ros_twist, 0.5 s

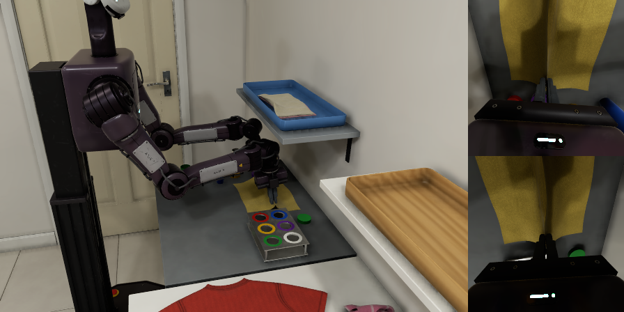R 587 -60 46, 14 0 -99, 99 3 14, 2. L 581 146 46, 14 0 -99, -99 -3 -14, 3. Base. Camera 224 -1253 797, 16 89 -42, 98 -18 -1

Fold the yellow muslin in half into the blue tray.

right_twist: {linear: {x: -0.017, y: -0.001, z: 0.075}, angular: {x: 0.02, y: -0.53, z: 0.00}}
right_gripper: {position: 0.002}
left_twist: {linear: {x: -0.017, y: 0.000, z: 0.074}, angular: {x: 0.02, y: -0.53, z: 0.00}}
left_gripper: {position: 0.006}
cmd_vel: {linear: {x: 0.000, y: 0.000}, angular: {z: 0.000}}
